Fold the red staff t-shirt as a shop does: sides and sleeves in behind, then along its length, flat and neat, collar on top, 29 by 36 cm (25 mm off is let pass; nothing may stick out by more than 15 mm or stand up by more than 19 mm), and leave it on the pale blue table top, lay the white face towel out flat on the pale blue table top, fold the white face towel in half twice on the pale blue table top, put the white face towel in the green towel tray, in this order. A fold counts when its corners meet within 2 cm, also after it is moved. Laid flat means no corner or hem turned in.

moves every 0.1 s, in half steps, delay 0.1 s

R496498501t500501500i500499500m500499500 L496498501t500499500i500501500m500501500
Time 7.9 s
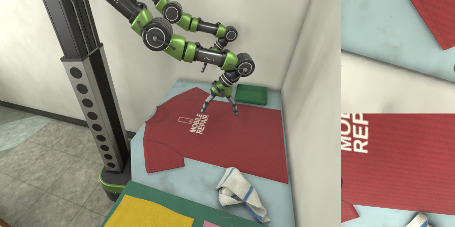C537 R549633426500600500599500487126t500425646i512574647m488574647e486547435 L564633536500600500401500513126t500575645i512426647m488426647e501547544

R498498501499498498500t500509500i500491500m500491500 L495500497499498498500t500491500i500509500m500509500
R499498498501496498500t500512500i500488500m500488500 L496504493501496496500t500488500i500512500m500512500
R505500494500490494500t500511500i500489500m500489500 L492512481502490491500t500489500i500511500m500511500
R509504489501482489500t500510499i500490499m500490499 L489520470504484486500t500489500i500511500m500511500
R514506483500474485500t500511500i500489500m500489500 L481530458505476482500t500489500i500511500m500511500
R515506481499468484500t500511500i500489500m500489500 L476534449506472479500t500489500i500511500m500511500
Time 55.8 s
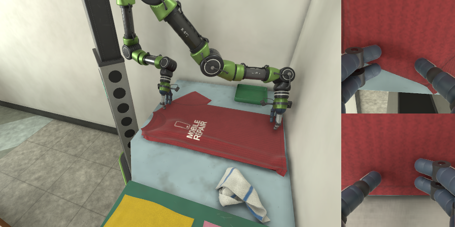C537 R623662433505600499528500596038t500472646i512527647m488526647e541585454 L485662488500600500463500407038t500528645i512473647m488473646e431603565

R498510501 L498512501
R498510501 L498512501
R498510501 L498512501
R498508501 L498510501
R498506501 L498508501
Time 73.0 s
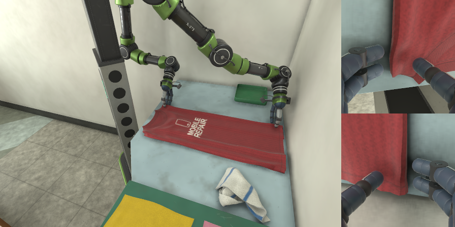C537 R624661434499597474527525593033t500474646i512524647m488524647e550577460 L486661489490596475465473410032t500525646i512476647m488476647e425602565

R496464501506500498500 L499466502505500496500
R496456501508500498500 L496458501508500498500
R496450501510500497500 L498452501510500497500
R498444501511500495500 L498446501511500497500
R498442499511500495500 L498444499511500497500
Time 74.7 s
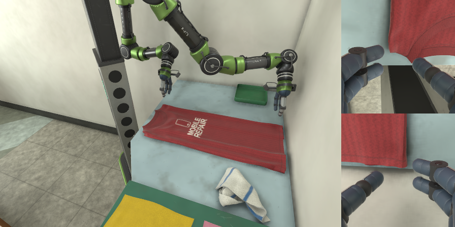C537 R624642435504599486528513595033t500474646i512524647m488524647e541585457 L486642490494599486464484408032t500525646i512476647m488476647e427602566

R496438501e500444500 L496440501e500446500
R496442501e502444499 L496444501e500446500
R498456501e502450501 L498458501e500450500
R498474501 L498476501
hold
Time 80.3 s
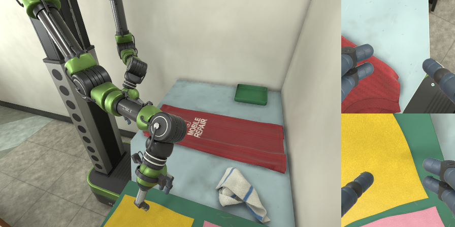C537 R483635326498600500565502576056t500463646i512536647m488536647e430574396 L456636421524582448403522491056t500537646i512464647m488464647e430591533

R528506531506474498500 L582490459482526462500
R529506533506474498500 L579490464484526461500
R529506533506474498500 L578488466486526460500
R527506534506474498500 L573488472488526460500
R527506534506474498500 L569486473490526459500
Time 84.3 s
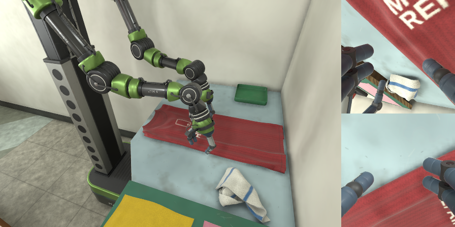C537 R524647387494600506431492572056t500463646i512536647m488536647e432580420 L529644425481580443591536521056t500537646i512464647m488464647e458583509

R513502544497478497500 L527514546527534477500
R511502545497478497500 L529510548527534477500
R511502545499478496500 L531510547529534477500
R511504545499478496500 L530506545529534477500
R510502541499480496500 L528506544527532479500
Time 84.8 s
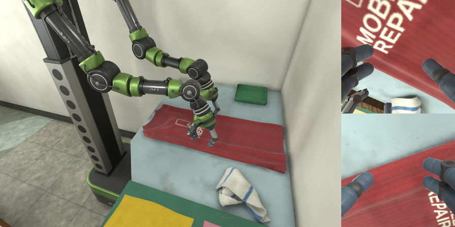C537 R527648396496600503421495561056t500463646i512536647m488536647e431581423 L536648435484592464598518502056t500537646i512464647m488464647e460582509

R507500529497486497500 L520504532519524486500
L510502518
hold
hold
hold
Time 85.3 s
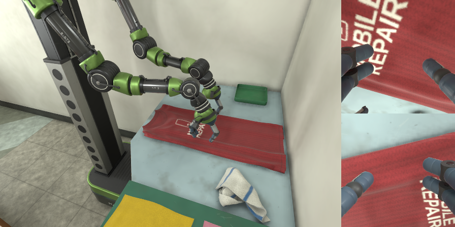C537 R529648401497600502415497553056t500463646i512536647m488536647e430581424 L540649441489597478599509488056t500537646i512464647m488464647e461582509

hold
hold
R498500501 L498498499
R498500499
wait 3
R501500516499492498500 L508498514510510493500
R505500530499486498500 L519500528519522486500
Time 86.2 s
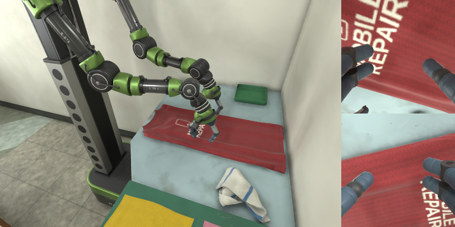C537 R528648401497600502415497553056t500463646i512536647m488536647e430581424 L540649441489597479599509488056t500537646i512464647m488464647e461582509

R508502541499480496500 L527498540528532481500
R509502543497480497500 L529498541528532481500
R506502534497484497500 L522496533523526485500
R503500524497488497500 L515498523517518488500
R500498515499494498500 L508498512510512493500
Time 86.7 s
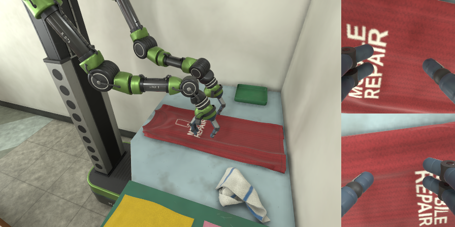C537 R530649408499600500409499542056t500463646i512536647m488536647e429582426 L546649449498600497595501470056t500537646i512464647m488464647e462581509

hold
hold
hold
hold
R498506501 L498504501
R498514501 L496512501
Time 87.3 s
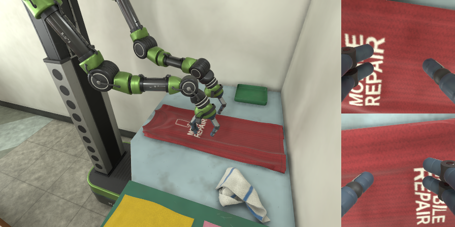C537 R531649410500600500408500540056t500463646i512536647m488536647e429582427 L547649450500600500594500466056t500537646i512464647m488464647e462581508

R497528503500498500500 L496528499500502500500
R497540505 L495542497500506500500
R496550507 L496550495
R498552507500498500500 L496552495498506501500
R498542507 L497542497498506499500
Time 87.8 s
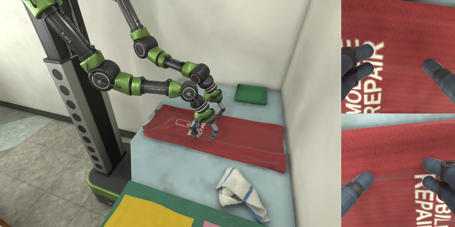C537 R530656410500600500408500539056t500463646i512536647m488536647e430581427 L546656449500600500593500464056t500537646i512464647m488464647e463581508

R497530505 L496530499
R497518503 L496518501
R497512503 L498510501
R498510501 L498510501
R498510501 L498510501
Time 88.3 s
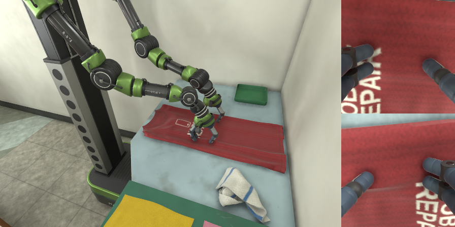C537 R530662411499600500408500539056t500463646i512536647m488536647e432580427 L546662449500600499592500462056t500537646i512464647m488464647e464580507

R498512501 L498512501
R498514501 L498514501
R498512501 L498512501
R498510501 L498508501
L498508501
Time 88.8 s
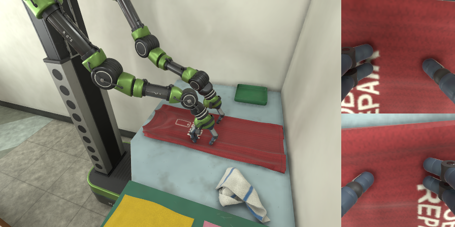C537 R530664411500600500408500539056t500463646i512536647m488536647e433580427 L546664448500600499592500461056t500537646i512464647m488464647e465579506

L498508501
hold
Ri500499500
L498508501500500500500i500501500m500501500
hold
Rt500500499
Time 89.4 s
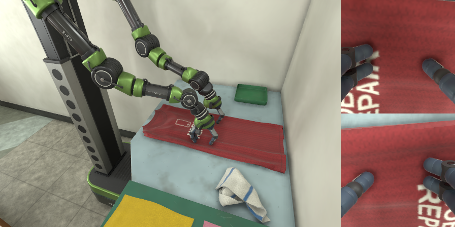C537 R531664411500600500408500539056t500463646i512537646m488536646e434579427 L546664448500600500592500461056t500537645i512464647m488463647e466579505

hold
Rt500505500i500495500m500495500 Lt500495500i500505500m500505500
hold
Lt500495500
Rt500505500i500495500m500495500 Lt500495500i500505500m500505500
Rt500505500i500495500m500495500 Lt500495500i500505500m500505500
Lt500495500i500505500
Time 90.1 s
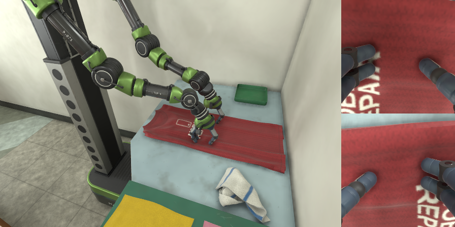C537 R531664411500600500408500539050t500467645i512534646m488533646e434579427 L546664448500600500592500461049t500533645i512467646m488467646e466579505

Rt500505500i500495500m500495500 Lt500495500i500505500m500505500
Rt500505500m500495500 Lt500495500i500505500
Ri500495500 Lt500495500i500505500m500505500
Rt500505500i500495500m500495500 Lt500495500i500505500m500505500
Rt500505500 Lt500495500i500505500
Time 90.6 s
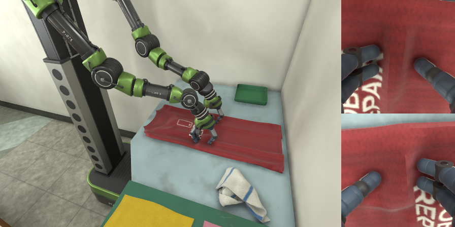C537 R531664411500600500408500539040t500472645i512529646m488528646e434579427 L546664448500600499592500461038t500527646i512472646m488471646e466579505

Ri500495500m500495500 Lt500495500i500505500m500504500
Rt500505500m500496500 L495508504t500495500i500505500m500504500
Rt500505500i500496500m500496500 Lt500495500m500504500
Ri500496500m500496500 Lt500495500i500505500m500504500
Rt500505500i500496500m500496500 Lt500495500m500504500
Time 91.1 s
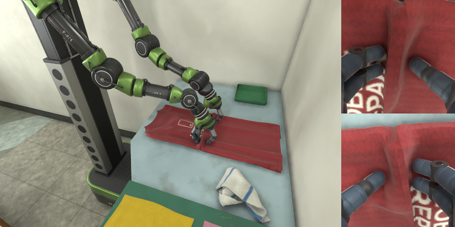C537 R531664411500600500408500539030t500477645i512524646m488523646e434579427 L546664448500600499592499461027t500521646i512477646m488476646e466579505

Rt500505500i500496500m500496500 Lt500495500i500504500m500504500
Ri500496500m500496500 Lt500495500i500505500m500504500
Rt500505500i500496500m500496500 Lt500494499m500504500
Rt500505500i500496500m500496500 Li500505500m500504500
Rt500499500i500496500m500496500 Lt500500499i500505500m500504500
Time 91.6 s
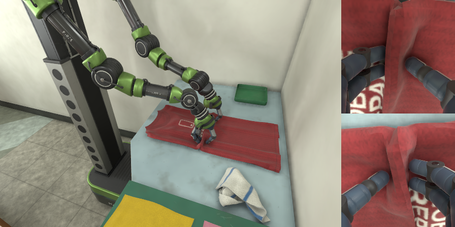C537 R531664411500600500408500539021t500481646i512520646m488519646e434579427 L546664448501600499592499461018t500516646i512481647m488480646e466579505

Rt500499500i500496500m500495500 Lt500501500i500505500m500504500
Ri500496500 Li500505500m500504500
Ri500495500m500495500 Li500505500m500505500
Rm500495500 Li500506500
Ri500495500m500495500 Lm500505500
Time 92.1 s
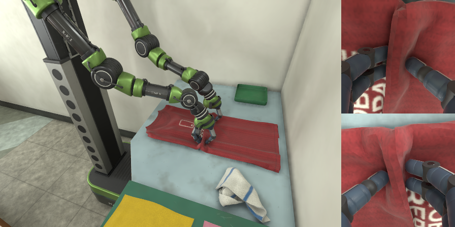C537 R531664411500600500408500539018t500481646i512516646m488515647e434580427 L546664448500600499592500461015t500517646i512485647m488484647e466579505

Ri500495500m500495500 Li500503500m500505500
Ri500495500m500495500 Li500500499m500505500
Ri500495500m500495500 Lm500505500
Ri500495500m500494500 Lm500506500
Ri500495500m500494500 Lm500501500
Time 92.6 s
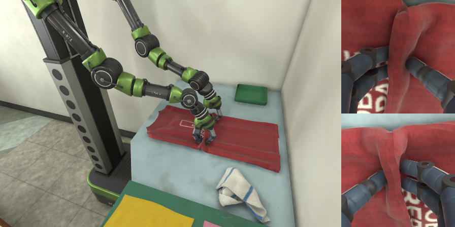C537 R531664411500600500408500539012t500481646i512510647m488510647e434579427 L546664448500600499592500461012t500517646i512487646m488488647e466579505

Ri500495500m500494500 Lt500487495i500510497m500510496
Ri500495500m500499500 Lt500474487i500520492m500519490
Ri500495500m500500499 Lt500467480i500526487m500526486
Ri500494499
Rt500508497i500494497m500493497
Rt500521491i500485492m500482492
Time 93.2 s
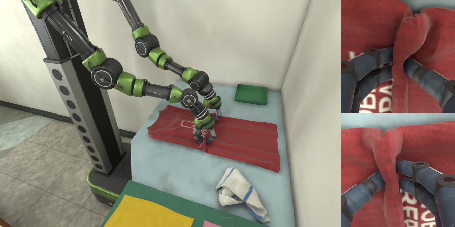C537 R531664411500600500408500539010t500480646i512506647m488508647e434580427 L546665448500600499592500461002t500511643i512492644m488492645e466579505

Rt500532482i500477486m500474486
Rt500533481i500475485m500473485
Rm500474485
Rt500531482
Ri500476486
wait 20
R494500502 L495498504
R492492502 L493490504
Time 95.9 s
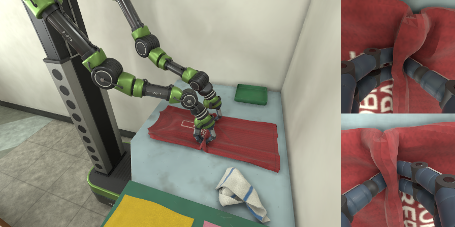C537 R531665411500600500408500539004t500484644i512504645m488505646e434580427 L546665448500600499592500461002t500511643i512492644m488492645e466579505

R489478503 L489476505
R483462505 L485460507
R474446510 L476446509
R465438515 L465440515
R459438517 L457436517
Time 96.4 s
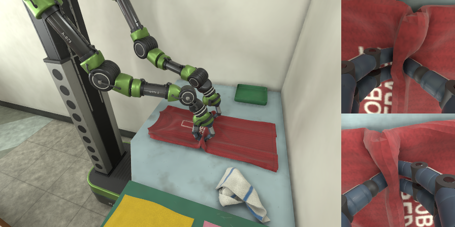C537 R529660412500600500408500539004t500484644i512504645m488505646e429582427 L544660449500600500592500461002t500511643i512492644m488492645e462582509

R455438518 L455438518
R455440518 L455440518
R453442518 L453442518
R453444518 L453442518
R451444519 L451442519
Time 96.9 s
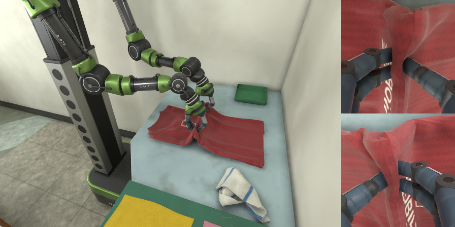C537 R520647415500600500408500539004t500484644i512504645m488505646e417587429 L535647453500600499592500461002t500511643i512492644m488492645e452586515

R451442519 L451442519
R451442519 L451442519
R451442519 L451444519
R451442519 L453444518
R453442518 L453444518
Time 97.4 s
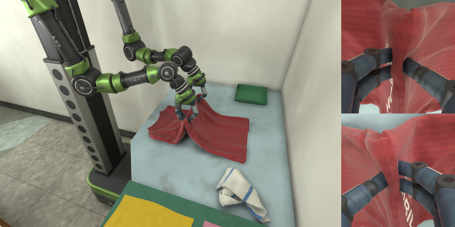C537 R510635419500600500408500539004t500484644i512504645m488505646e408589431 L526635457500600499592499461002t500511643i512492644m488492645e445589521

R453442518 L451442519
R453442518 L451442519
R451442519 L451442519
R451442519 L451442519
R451444519 L451442519
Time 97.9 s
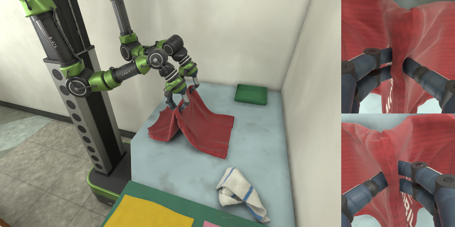C537 R500623423500600500408500539004t500484644i512504645m488505646e401590431 L516623460500600499592499461002t500511643i512492644m488492645e439590525

R452442521 L451442519
R453444518 L453442518
R455448518 L455448518
R461454516 L461454516
R471464513 L470464511
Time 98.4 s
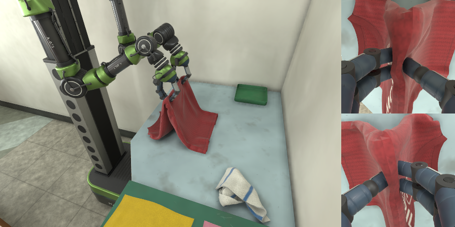C537 R491611427500600500408500539004t500484644i512504645m488505646e396591432 L506611464500600499592500461002t500511643i512492644m488492645e435591528

R480474508 L480474508
R489486503 L489486505
hold
R496498501
hold
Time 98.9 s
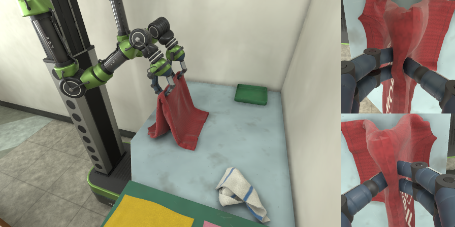C537 R487606428500600500408500539004t500484644i512504645m488505646e394591432 L502606466500600500592500461002t500511643i512492644m488492645e434591529

hold
hold
hold
hold
hold
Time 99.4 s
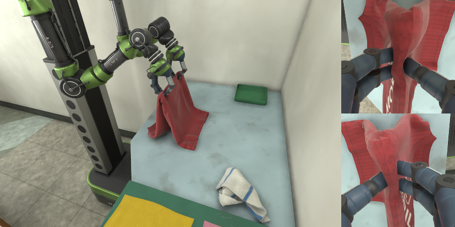C537 R487606428500600500408500539004t500484644i512504645m488505646e394591432 L502606466500600500592500461002t500511643i512492644m488492645e434591529

hold
hold
hold
hold
hold
